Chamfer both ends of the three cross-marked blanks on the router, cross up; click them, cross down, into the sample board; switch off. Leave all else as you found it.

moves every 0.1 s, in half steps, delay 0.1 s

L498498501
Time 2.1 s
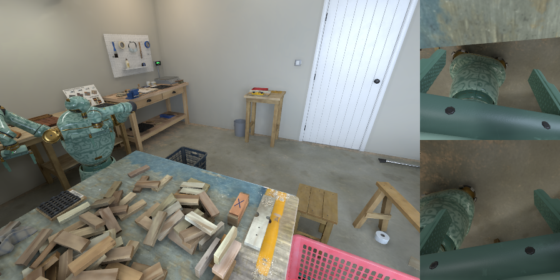C526 R201660498500600501428500430110e150583545 L308648546500600500428500431110e341600611

R498494501 L498494501
R498480504e498482504 L498480504e488470511
R498464504499500498500e496464505 L496464505499500498500e479446516
R496452505e495452503 L496448505e473438518
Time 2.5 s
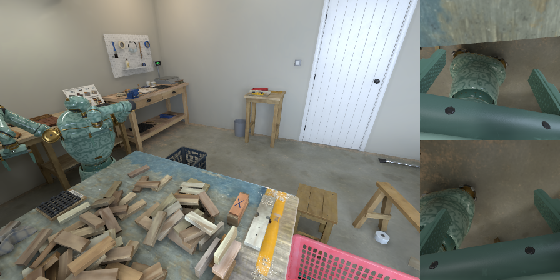C526 R201657499500600501428500430110e150582546 L308645547500600500428500431110e340598611

R497444502e495452503 L497442502e474440515
R500450500e496454501 L500450500e477448513
R500458500e495458496 L500458500e482456509
R500458500e495458496 L500458500e484460508
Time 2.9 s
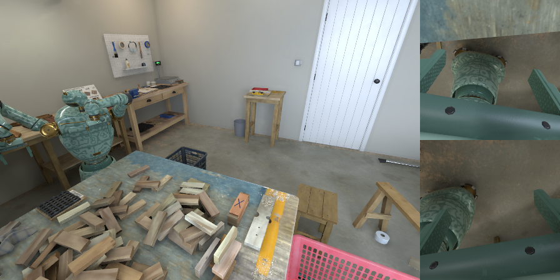C526 R200646499500600500428501430110e149572547 L307634547501600500428500431110e334585614

R500458500e495458496 L500458500e484460508
R501458502e495460496 L501458502e484460508
R500460500e495462496 L500462500e486464507
R500462500e495462496 L500464500e486466504
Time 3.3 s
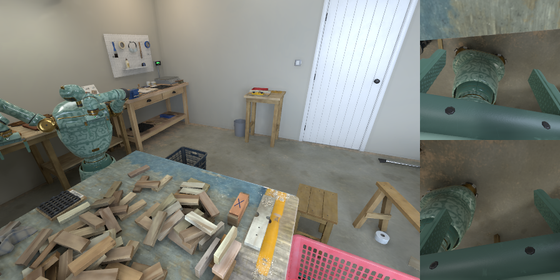C526 R200637499500600500428501430110e148563545 L307625547501600500428500431110e331576616

R500466500e496462493 L500466500e488468503
R502474499e496466486 L502474499e489472502
R502486499e498480487 L502488499501500502500e496484501
R500498500501500502500e500496493 L502500499
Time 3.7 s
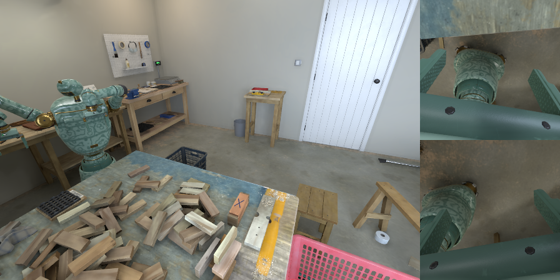C526 R200631499500600501428501430110e148555544 L308619547501600500428500431110e328569616

Re502502499
hold
hold
R514490503497496495500e488512496 L512496521497488499500
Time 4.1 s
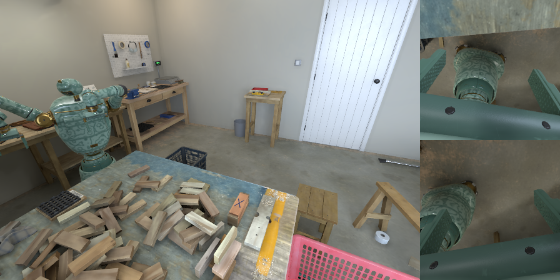C526 R201631498500600501428500430110e148554542 L308619546500600501428500431110e328569616

R533482502495490489500e477528487 L529496540494476499500
R549474505494484484500e473542477 L548496564490462499500
R562468507492482481500e481538475 L558496579488452501500
R575462505489478476500 L567496590488446501500
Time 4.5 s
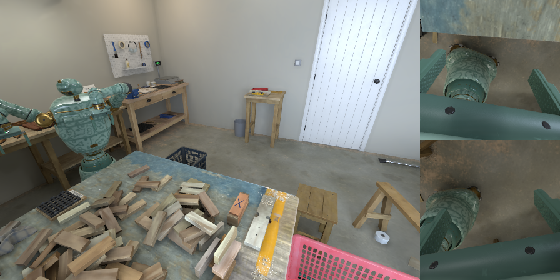C526 R208627499508600498435504424110e144559540 L315619556501600495444496417110e334567626

R585458505487474473500 L574496597488442503500
R591454507486474471500 L575496601486440504500
R591452507483474471500 L575496601487438506500
R591452507481474472500 L577496600487438509500
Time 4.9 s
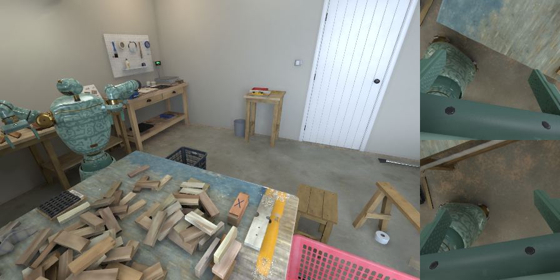C526 R227618500528596492450507413110e144563535 L330619577503599485484486402110e343566653

R588454506479474473500 L576496599487440509500e521550625
R577458504482478476500 L569496593488446508500
R563466504485482481500 L562496581488452508500
R547474502487488484500 L548496564491462508500e501548569
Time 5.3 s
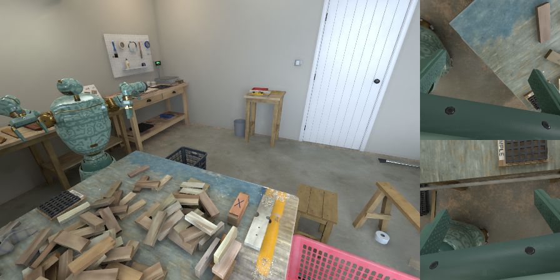C526 R244609502546588486467503406110e148563530 L345618597504597476526476406110e346575679

R534480501489492488500 L536498546494472506500e502544547
R520488501496494493500 L521500527499484503500e500522522
hold
hold
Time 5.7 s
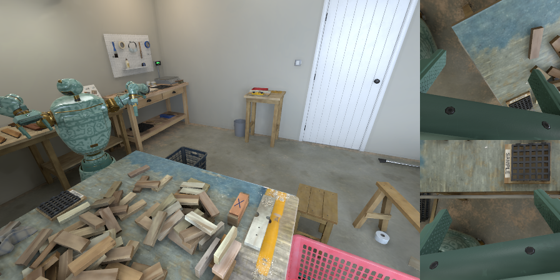C526 R250606502552584485473500404110e151563529 L351618606505596473543473413110e346583691

hold
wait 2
L500498500
hold
L501498502
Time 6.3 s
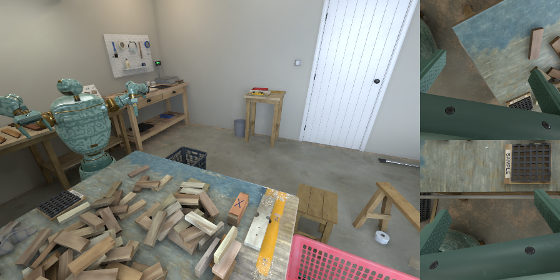C526 R250606502553584485473500404110e151563529 L351618606505596474542474413110e346583691

hold
hold
L498498501
R497500499502502499500
R493502497507508496500
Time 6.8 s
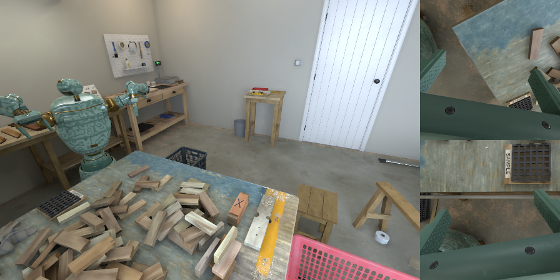C526 R250606502553584485473500404110e151563529 L351617606505596474542474413110e346583691

R487506492517518489500
R481514486531528482500
R476522482545538474500
R476530482559546470500
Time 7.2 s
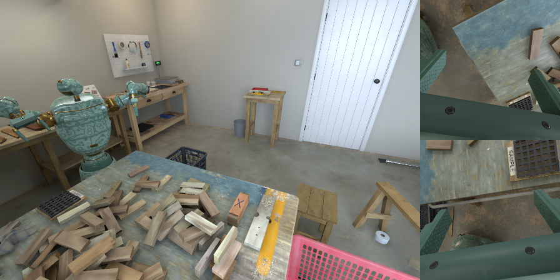C526 R247608500559580490459519411110e147567528 L351617606505596473542474413110e346583691

R484540487574550467500e459592479
R496550498589550467500e468610473
R513556508599548468500e481620472
R534558523608540471500e496630469
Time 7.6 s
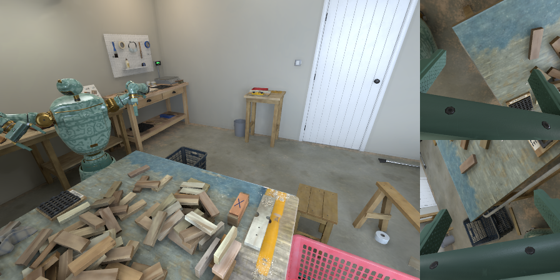C526 R245618498575565509444571458110e139587524 L351617606505596473542474413110e346583691

R557556539614530477500e519630463 Le500500500
R574550554617520484500e538624463
R588538566614510494500e561618462
R596528578608500503500e575604464
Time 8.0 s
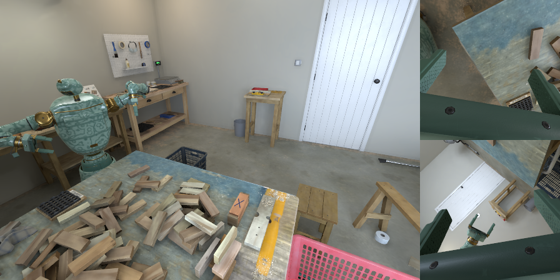C526 R258629507587535536452579539110e142614517 L351617606505596474542474413110e346583691

R596518590598492509500e584584468
R589508594587486514500e586566471
R578504595574482518500e584550478
R562500586558480519500e575534483
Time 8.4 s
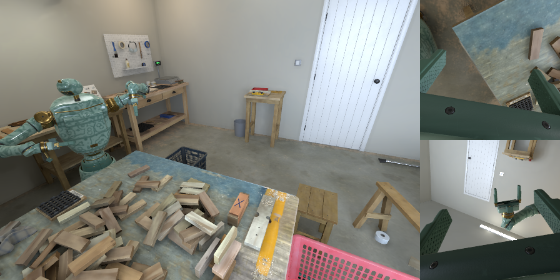C526 R277632527581510558442532575110e160633510 L351618606505596474542474413110e346583691

R547498574543482517500e563522487
R531500554529486514500e545514492
R518500531517492508500e526508495
R506498513507498503500e509502499
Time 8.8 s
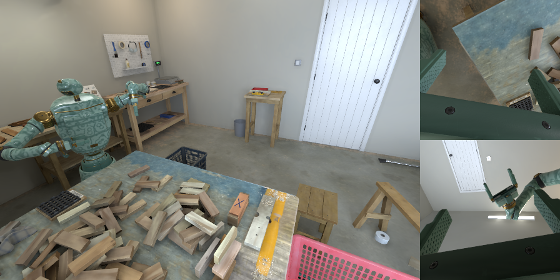C526 R287632541572500569431501572110e174639507 L351617606505596474542474413110e346583691

hold
hold
hold
hold
B499501505
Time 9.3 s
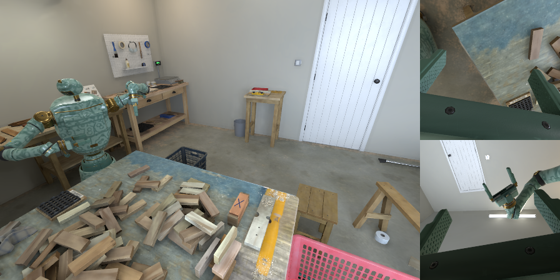C526 R287632542572500569431500572110e175639507 L351617606505596474542474413110e346583691

B497502515
B495504527
B493506538
B491507549
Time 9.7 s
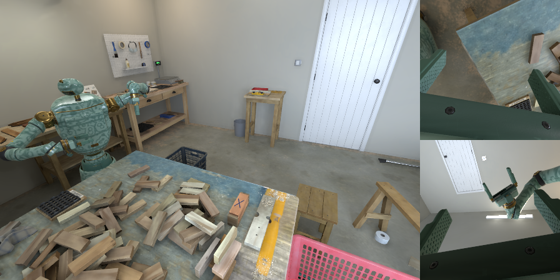C526 R291632546569500572428500569110e181639507 L352617613506596474546474415110e343583697

B489508558
B487509565
B486510572
B485510576
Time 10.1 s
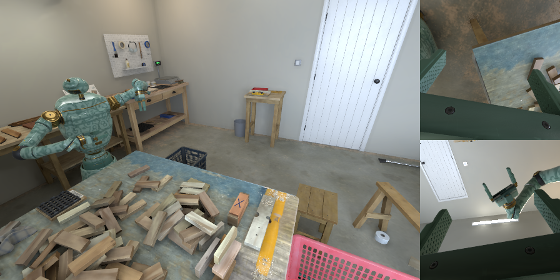C526 R304632566556500583417500556110e202639509 L354617641511596475559474424110e331583724

B485511579
B484511580
B485511578
B485510575
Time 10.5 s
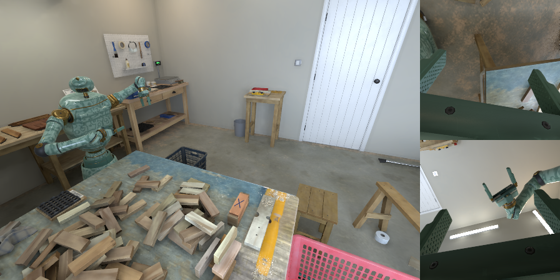C526 R318632596536500593407500536110e231639517 L348617681516596478575474440110e307583756

B486510570
B488509564
B490508556
B491506546
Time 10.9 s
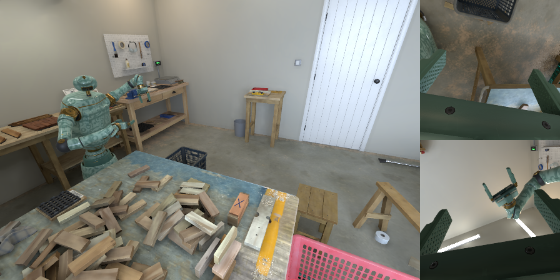C526 R323632626515500599401500515110e255639530 L335617715520596482586474457110e280583779

B493505535
B495504524
B498502512
hold
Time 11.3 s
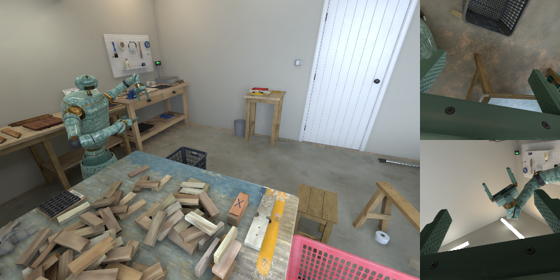C526 R323632641504500600400500504110e266639539 L326617732522596484590474466110e263583790

hold
hold
hold
hold
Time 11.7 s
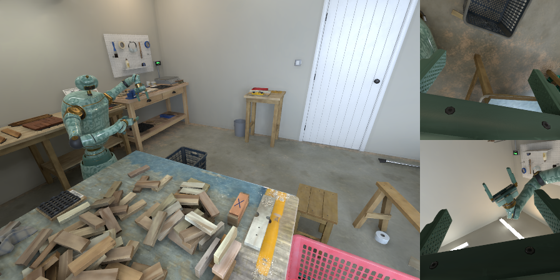C526 R323632642504500600400500504110e267639539 L325617732522596485591474467110e263583790

hold
B500501500
B502508500
B505518500
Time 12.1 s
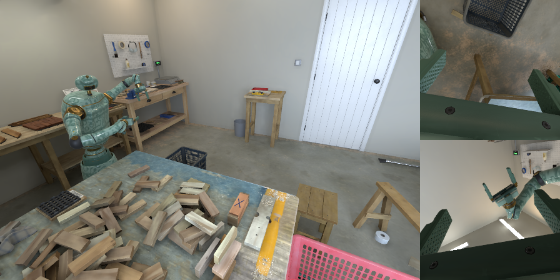C526 R323632642504500600400500504110e267639539 L325617732522596485591474467110e263583790

B508530500
B511540500
B514549500
B516556500
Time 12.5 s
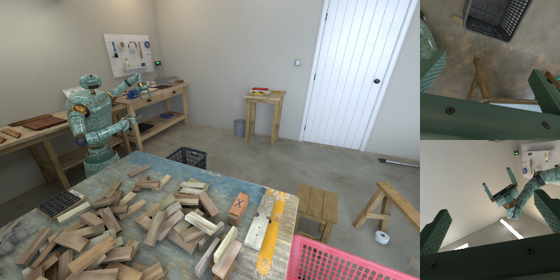C526 R327632654504500600400500504110e271639551 L329617744522596485591474467110e266583802

B517561500
B518564500
B518564500
B517562500
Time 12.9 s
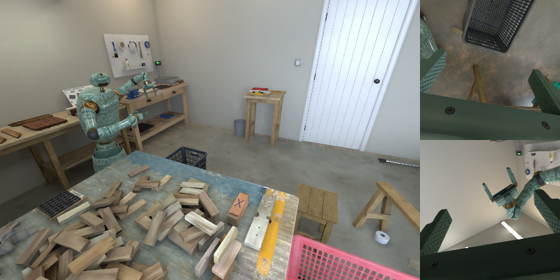C526 R335632679504500600400500504110e279639576 L337617769522596485591474467110e274583827

B516558500
B514552500
B512544500
B510534500
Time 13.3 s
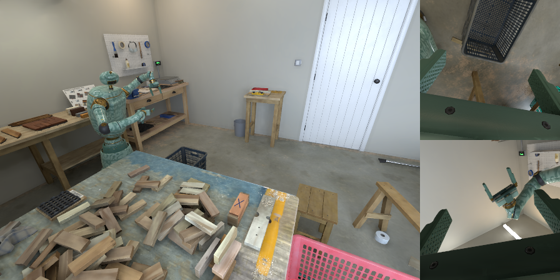C526 R343632704504500600400500504110e287639600 L345618794522596484591474467110e282583851

B507523500
B503511500
B501505500
B502505500
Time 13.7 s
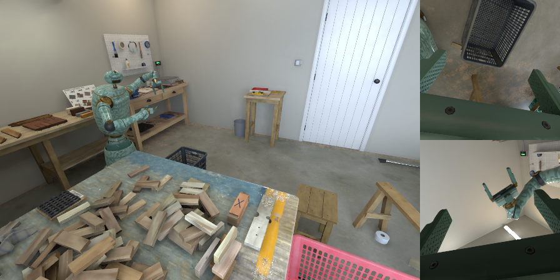C526 R346632714504500600400500504110e290639611 L348618804522596484591474467110e285583861

B505509500
B507513500
B509518500
B511522500
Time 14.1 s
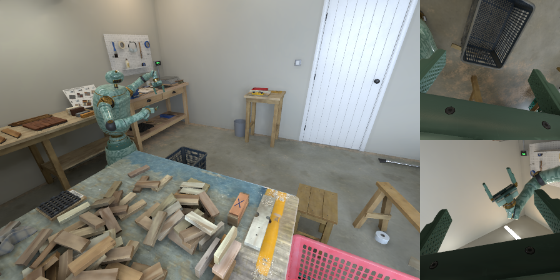C526 R348632717504500600400500504110e292639615 L350617808522596485591474467110e287583865

B514526500
B516530500
B518534500
B519537500
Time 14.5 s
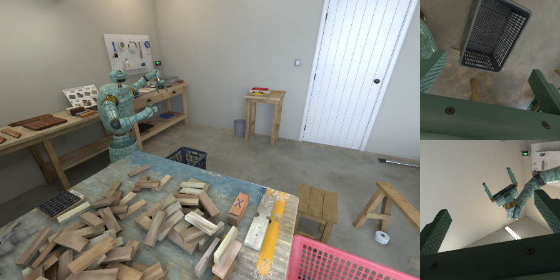C526 R354632728504500600400500504110e298639625 L356617818522596485591474467110e293583876

B521540500
B522543499
B523545499
B525547500
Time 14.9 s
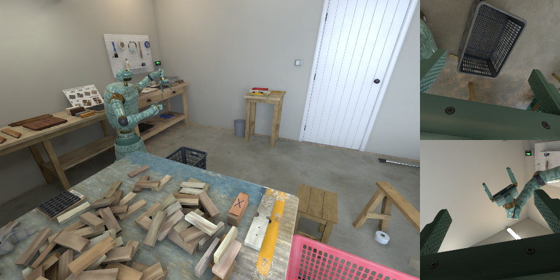C526 R363632744504500600400500504110e307639642 L365617835522596485591474467110e303583892

B526549500
B526551500
B526552500
B527552500
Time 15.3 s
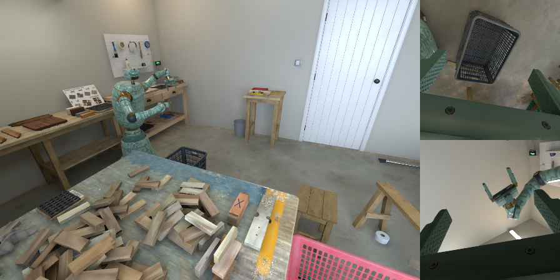C526 R375632764504500600400500504110e319639662 L377617855522596485591474467110e315583913

B527552499
B527552499
B527552500
B527551500
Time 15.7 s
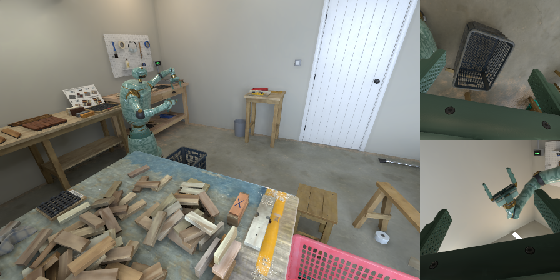C526 R387632786504500600400500504110e331639684 L389617876522596485591474467110e327583934

B526549500
B525548500
B524546500
B522544499
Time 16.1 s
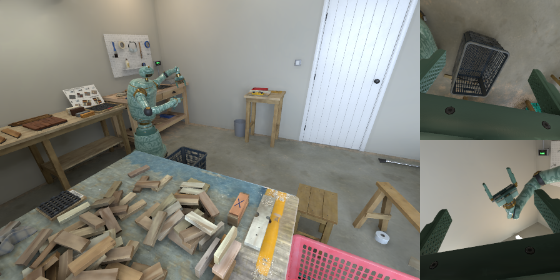C526 R399632807504500600400500504110e343639704 L401617897522596485591474467110e339583955

B521541499
B520538500
B518535500
B516531500
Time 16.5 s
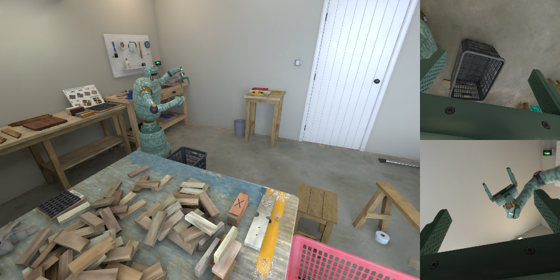C526 R409632824504500600400500504110e352639722 L411617915522596484591474467110e349583972

B514527500
B512524500
B510520500
B508515500
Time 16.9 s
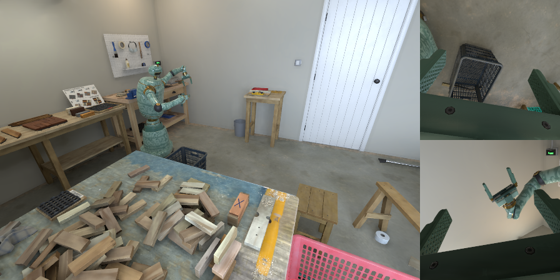C526 R416632836504500600400500504110e359639733 L418617926522596484591474466110e356583984

B506511500
B504507500
hold
B501501498
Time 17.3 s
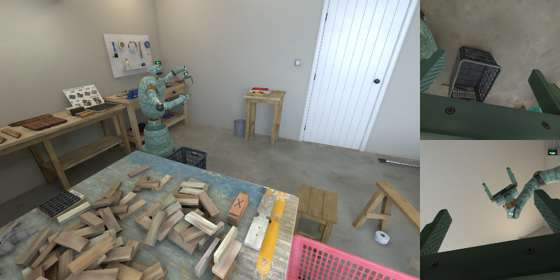C526 R419632841504500600400500504110e362639738 L421617931522596484591474466110e359583989

B502503496
B504505494
B506508491
B508510488
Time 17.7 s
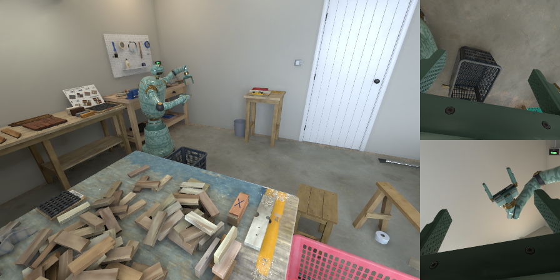C526 R419632841505500600400500505110e362639739 L423617931522596484590474466110e361583990

B509512486
B511514484
B513516482
B514517479
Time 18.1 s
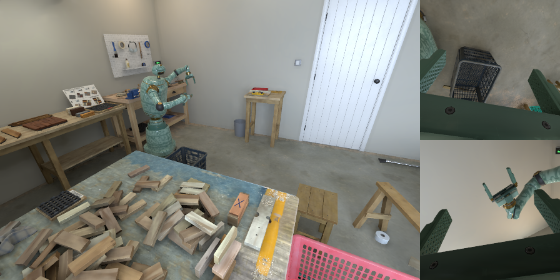C526 R422632841509500600400500509110e361639741 L429617931521596483589474462110e370583992

B516519477
B517522475
B518523473
B520525471
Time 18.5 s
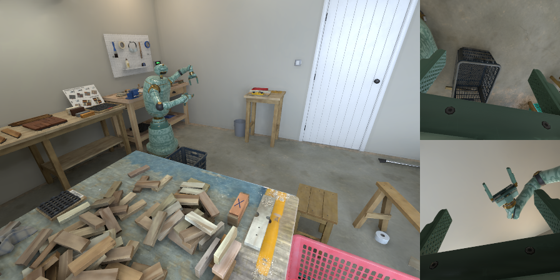C526 R428632840516500599401500516110e360639745 L441617930520596482586474456110e386583995

B522526470
B523528468
B524529466
B524530465
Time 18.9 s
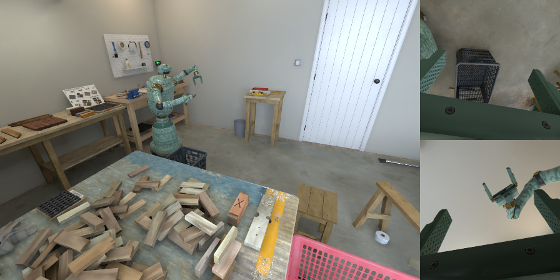C526 R435632839525500597403500525110e359639751 L456617927518596480582474449110e407583997

B525531464
B526532462
B527533462
B528533461
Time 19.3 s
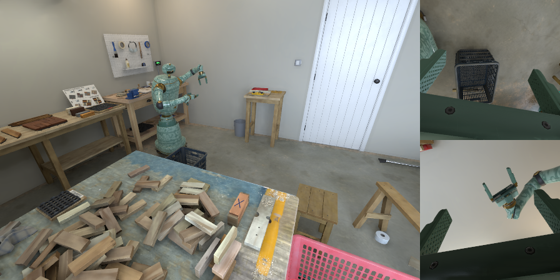C526 R443632837535500594406500535110e358639758 L474617923516596478576474440110e432583997

B529534460
B528534460
B528535459
B529535459
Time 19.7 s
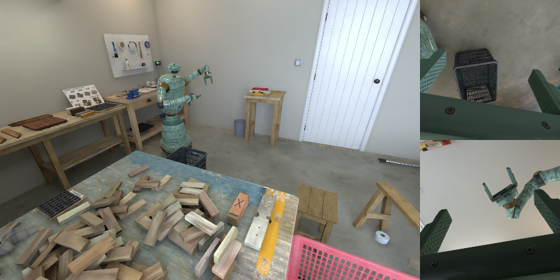C526 R453632834546500589411500546110e358639765 L493617915513596477568474432110e460583994

B530535459
B529535459
B529535459
B528534459
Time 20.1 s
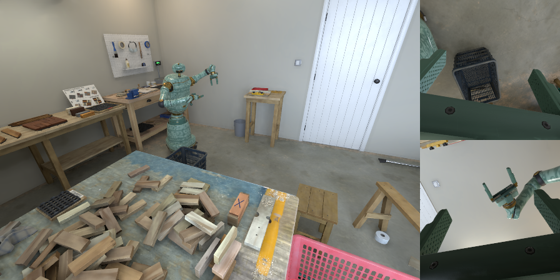C526 R462632830556500583417500556110e359639773 L511618905510596475559474424110e489583987

B528534460
B528533461
B527533462
B526532463
